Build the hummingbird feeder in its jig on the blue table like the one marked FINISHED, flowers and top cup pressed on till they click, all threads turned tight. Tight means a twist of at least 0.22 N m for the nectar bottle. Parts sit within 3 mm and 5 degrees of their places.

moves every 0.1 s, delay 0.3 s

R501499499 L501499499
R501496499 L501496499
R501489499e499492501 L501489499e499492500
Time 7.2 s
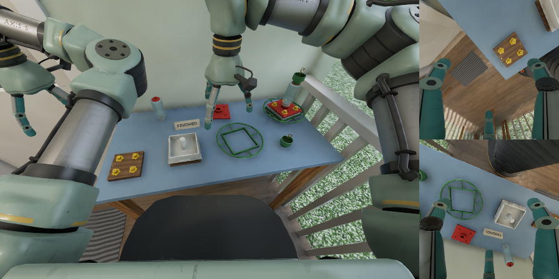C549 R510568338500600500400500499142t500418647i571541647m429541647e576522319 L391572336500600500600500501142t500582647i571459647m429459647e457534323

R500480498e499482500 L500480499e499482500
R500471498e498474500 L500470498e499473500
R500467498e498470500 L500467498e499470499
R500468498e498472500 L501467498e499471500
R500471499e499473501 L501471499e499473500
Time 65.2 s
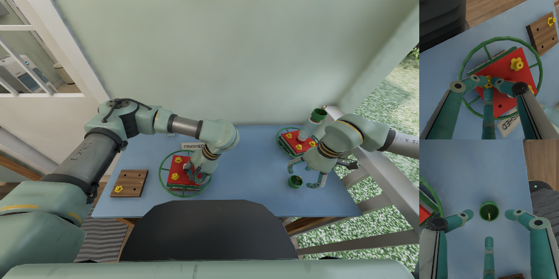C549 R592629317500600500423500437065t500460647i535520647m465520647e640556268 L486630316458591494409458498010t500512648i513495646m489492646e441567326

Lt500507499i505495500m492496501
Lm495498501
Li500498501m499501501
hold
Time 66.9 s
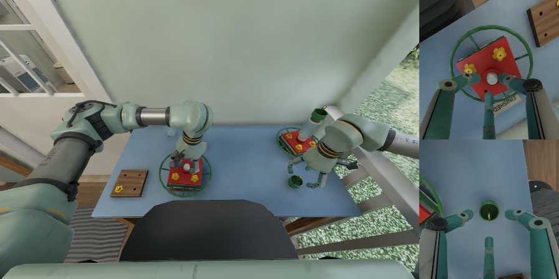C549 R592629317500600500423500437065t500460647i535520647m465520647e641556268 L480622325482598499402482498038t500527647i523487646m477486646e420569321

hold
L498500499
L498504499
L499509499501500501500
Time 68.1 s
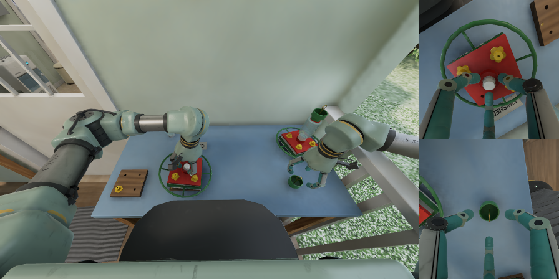C549 R592629317500600500423500437065t500460647i535520647m465520647e641556268 L478628326482598500402482498038t500527647i523487646m476486646e419574320

Lt500489500i490506500m510506500
Lt500495497i494504496m504502497
Lt500487492i484510490m514508491
Lt500479487i475515482m523513483
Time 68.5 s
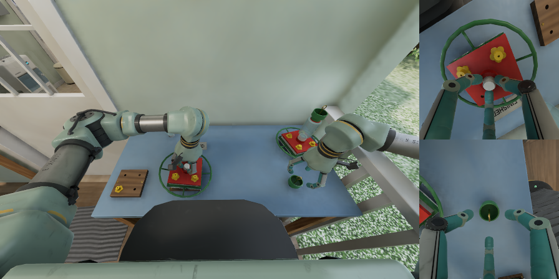C549 R592629317500600500423500437065t500460647i535520647m465520647e641556268 L478628326482598500402482498025t500519648i519489648m482490647e419573321

Lt500483491i479513487m520511488
Li480512488m519511489
hold
hold
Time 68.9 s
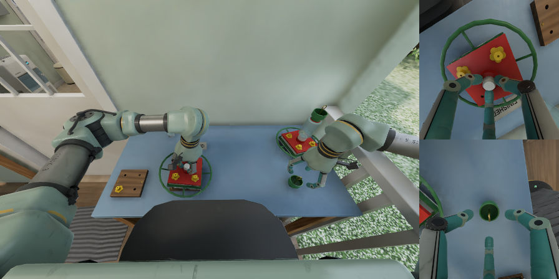C549 R592629317500600500423500437065t500460647i535520647m465520647e641556268 L478628326482598500402482498025t500519647i519489647m482490647e419574320

L497498499500500498500e495508497
L495496499501500495500
L494495499501499492500
L493494498501499491500
L494495498500499492500
L496496499500500494500
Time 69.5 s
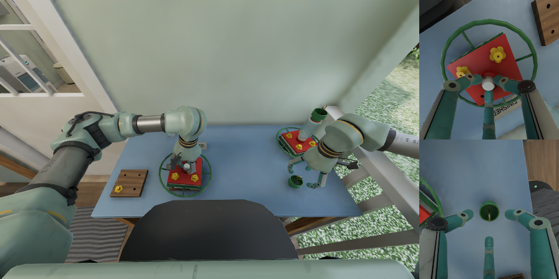C549 R592629317500600500423500437065t500460647i535520647m465520647e641556268 L478627326486599500401486498025t500519647i519488647m482489647e416576319

L498498499500500496500
L498500499500500497500
L497501499500500496500
L495503499500500495500
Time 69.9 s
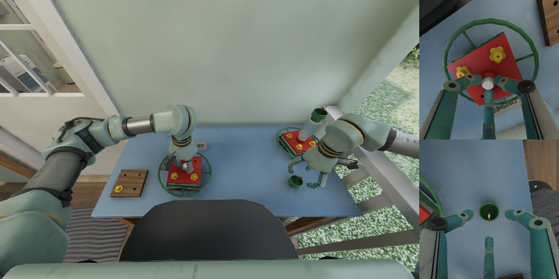C549 R592629317500600500423500437065t500460647i535520647m465520647e641556268 L477626326494600500400494497025t500519647i519488647m482489647e412578316

L495505499500500495500t500483491i477515485m521513486
L495506499500500496500t500481490i474517483m524515484
L495507499500500497500t500488494i480512488m518510489
L496508499t500491496i484510491m515508492
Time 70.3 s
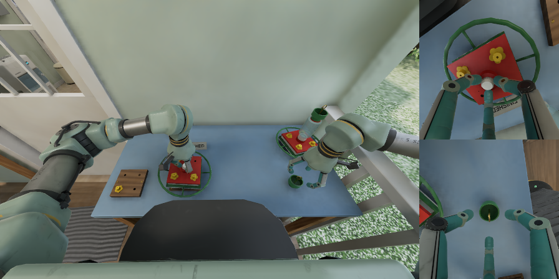C549 R592629317500600500423500437065t500460647i535520647m465520647e641556268 L476627326498600500400498497016t500513644i515490645m486492645e409581315

Lt500493497i485509492m514507493
hold
L496508499
hold
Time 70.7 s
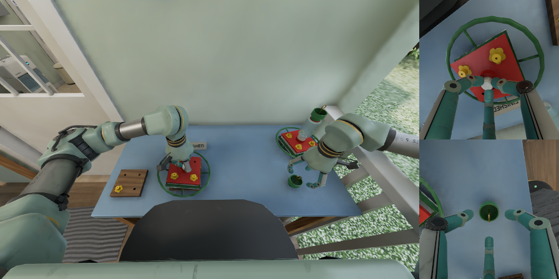C549 R592629317500600500423500437065t500460647i535520647m465520647e640556269 L476627326501600501400501498016t500513644i516490645m486491645e407583314

L497508499
hold
L497505499t500492497i485510492m513508493
L498501499500500500500
L499499499t500496499i492505497m507504497
Lt500500499i499500500m501500500
Lt500502500i501499500m499499500
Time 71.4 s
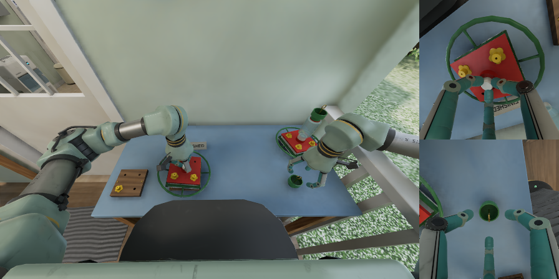C549 R592629317500600500423500437065t500460647i535520647m465520647e640556269 L476627327502600501400502498016t500512644i516489645m486491645e407583314

Lt500503500i502499500m498499500
L499500499t500504500i503499500m497498500
Lt500510501i508496500m492496500
Lt500518502i515493500m485492501
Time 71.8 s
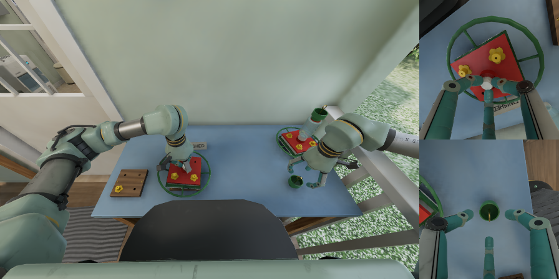C549 R592629317500600500423500437065t500460647i535520647m465520647e641556268 L476626326502600501400502497020t500514644i517488646m484490645e407582313

Lt500517502i511495501m488494501
Lt500510501i506498501m493496501
hold
L500498499500503502500t500501500
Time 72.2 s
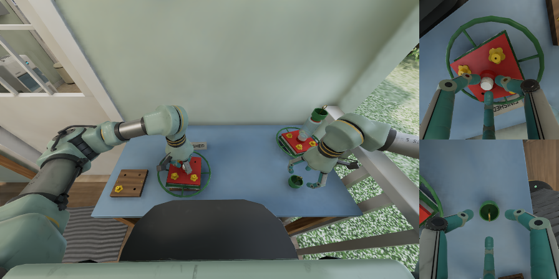C549 R592629317500600500423500437065t500460647i535520647m465520647e641556268 L476627326502600501400502498043t500528646i527484646m475485646e407582313

L502498499500508505500
L504499499499513509500
L505500499498517511500e525490514
L504502499498517512500e525491513
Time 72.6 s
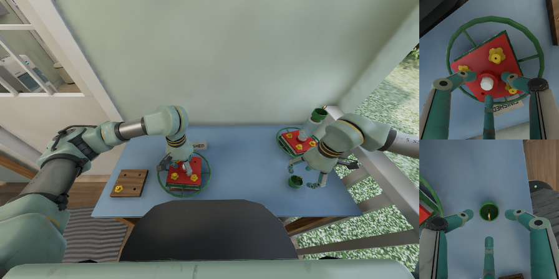C549 R592629317500600500423500437065t500460647i535520647m465520647e641556268 L476627326501600501400501499052t500534646i530483647m471483646e408581314

L502503499498516511500m499500500e522494510
L499506499499512509500
L497509498
L497510498
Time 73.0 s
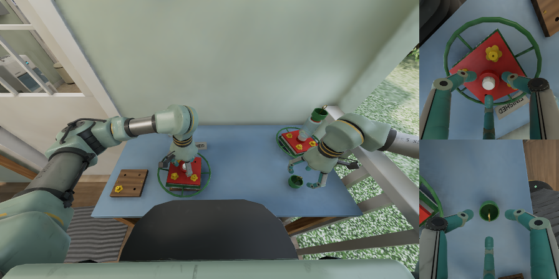C549 R592629317500600500423500437065t500460647i535520647m465520647e641556268 L477627326489599500402489517053t500534646i530483647m471483646e416578318

hold
hold
L499500499
Lt500492500i492504500m507504500
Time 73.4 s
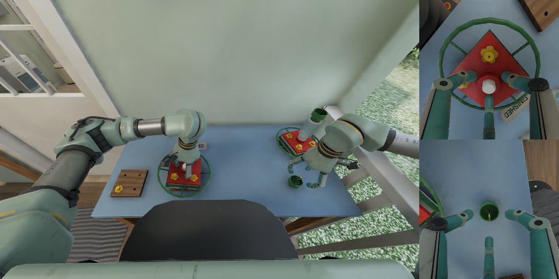C549 R592629317500600500423500437065t500460647i535520647m465520647e641556268 L477630326482598500405483525053t500534646i530483647m470483646e418579318

Lt500489500i489506500m510506500
Lt500489500i489506500m510506500
Lt500498500i496502499m504502499
Lt500490495i487507493m515509493
Lt500480489i475514484m526515484
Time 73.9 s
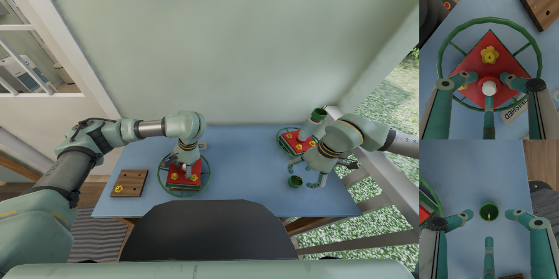C549 R592629317500600500423500437065t500460647i535520647m465520647e641556268 L477631326482598500405483525039t500527646i524487647m476486647e417580318

Lt500475487i470517480m531518480
hold
Lt500482492i477513487m523514487
Lt500485493i480512489m521513489
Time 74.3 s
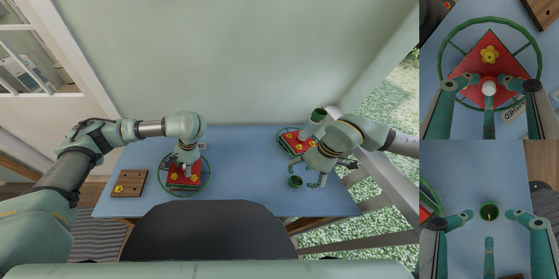C549 R592629317500600500423500437065t500460647i535520647m465520647e641556268 L477631326482598500405483525034t500524645i521488645m478487646e417580318

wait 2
L498498499500501499500
L498498500501501498500
L497498500501500496500
L497498500501500495500
L497497499500500494500
L497497499500500494500
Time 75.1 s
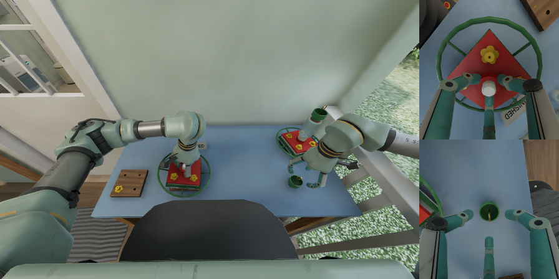C549 R592629317500600500423500437065t500460647i535520647m465520647e641556268 L476631326483599500405484526034t500525645i521488646m477487646e416580318

L497497499500500494500
L497498499500500494500
L498498499500500494500
L498498499500500495500
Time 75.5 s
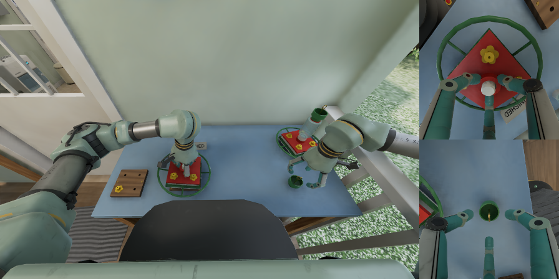C549 R592629317500600500423500437065t500460647i535520647m465520647e641556268 L476630326489599500404490525034t500525645i521488646m477487646e413583316

L499498499500500496500t500482492i477514487m524514486
L500499499500500496500t500479490i474515484m527516483
L501499499t500477489i472517482m530517481
L501499499
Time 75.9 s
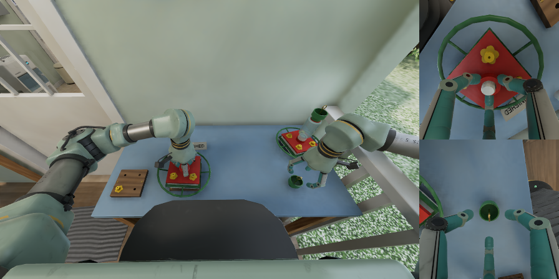C549 R592629317500600500423500437065t500460647i535520647m465520647e641556268 L475630326495600500403495525034t500525645i521488646m477487646e411585314

L502500498
hold
hold
hold
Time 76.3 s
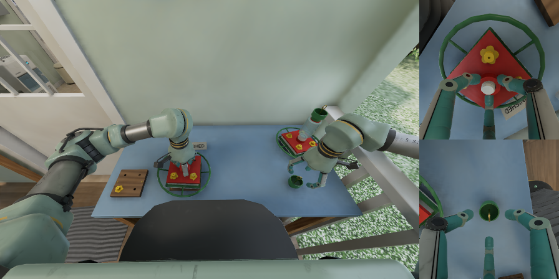C549 R592629317500600500423500437065t500460647i535520647m465520647e641556268 L476629326497600500403497525034t500524645i521488645m478487646e410585314

L500500499
hold
hold
L500499499
L499498499500500498500
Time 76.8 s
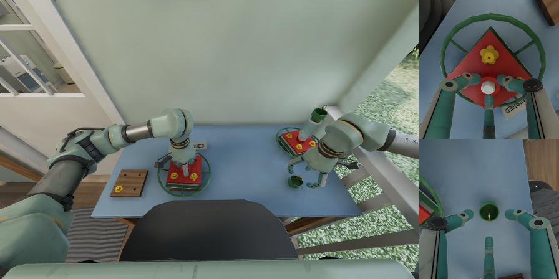C549 R592629317500600500423500437065t500460647i535520647m465520647e641556268 L476629326497600500403497525034t500524645i521488645m478487646e411585314

Le499508497
L499497499500500497500t500480491i474516484m527517483
L499497498501500497500t500485494i480513489m521513488
L499497499501500497500
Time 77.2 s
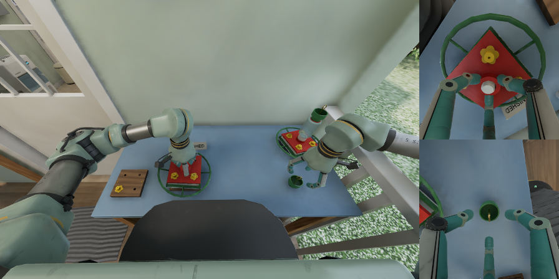C549 R592629317500600500423500437065t500460647i535520647m465520647e641556268 L476629326498600500403498525034t500524645i521488645m478487646e410585313

L499497499501500497500
L499497499500500497500i480512489
L499498499500500497500
L499498499500500497500
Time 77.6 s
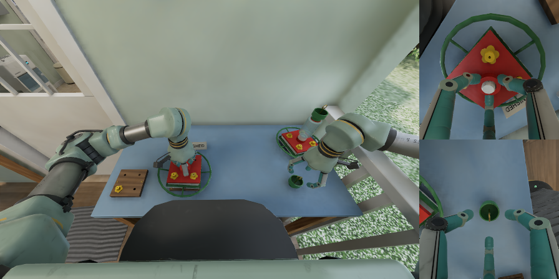C549 R592629317500600500423500437065t500460647i535520647m465520647e641556268 L476629326500600501403500525034t500525645i522488646m478488646e410587312

hold
L499498499500499498500
hold
hold
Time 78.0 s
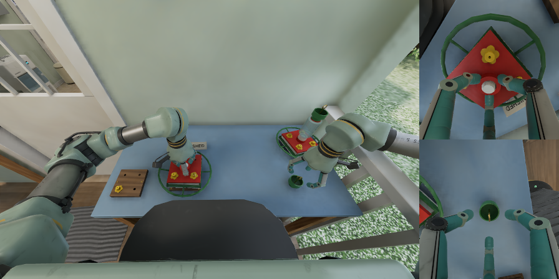C549 R592629317500600500423500437065t500460647i535520647m465520647e641556268 L476628326503600501403503525034t500525645i522488646m478488646e408588311

hold
L500498499500500499500
L500497499
L500497499500500498500
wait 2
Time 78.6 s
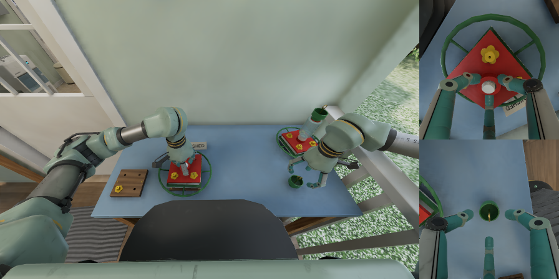C549 R592629317500600500423500437065t500460647i535520647m465520647e641556268 L477628326504600500403504525034t500525645i522488646m478488646e408588311

L500498498500500498500i480511490m520512489
Lt500481491i477513487m523514486
Lt500478490i474515485m526516484
Lt500481491i477513487m523514486
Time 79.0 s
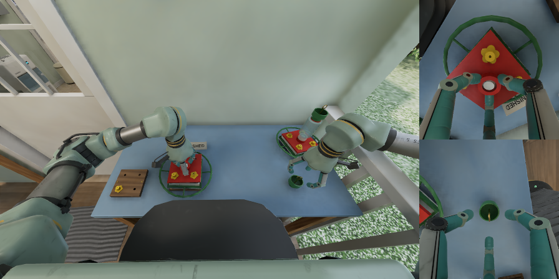C549 R592629317500600500423500437065t500460647i535520647m465520647e641556268 L477628326506600500403505525034t500525646i522489646m478488645e408589311

Lt500478490i474514485m526515484
L500499499t500476488i472516482m529517482
hold
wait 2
L499499499500500501500
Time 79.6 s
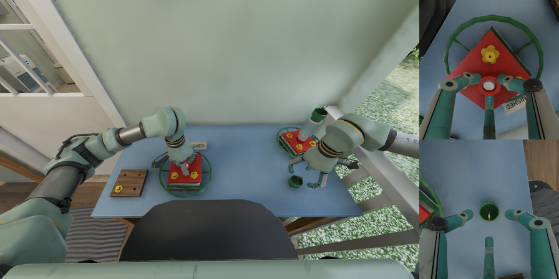C549 R592629317500600500423500437065t500460647i535520647m465520647e641556268 L477628326507600500403506525034t500525645i522489645m478488645e408589310

L498500498500500502500
L497500498500500503500
L497501499500501504500
L497501499500501504500
hold
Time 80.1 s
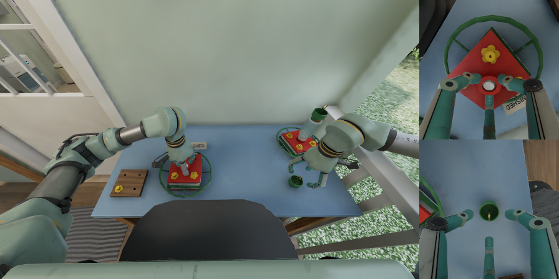C549 R592629317500600500423500437065t500460647i535520647m465520647e641556268 L477628326505600500403505524034t500525645i522489645m478488645e408588311

L498500499499500502500
L498500499
hold
hold
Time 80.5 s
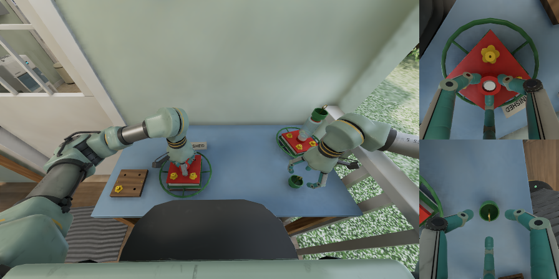C549 R592629317500600500423500437065t500460647i535520647m465520647e641556268 L476629326501600500403501525034t500525645i522489645m478488645e409587312

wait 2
L499500499
L500502499501499500500
L500504499
L500505499
